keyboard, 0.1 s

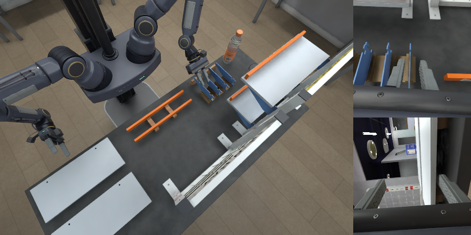R -511 829 146, 63 4 -78, -2 100 3, 94. L 180 785 523, 48 63 -61, -80 4 -60, 26. Base. Camera 912, 3 93 37, 100 -4 0

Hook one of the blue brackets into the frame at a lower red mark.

R> s1 L> d1 f2
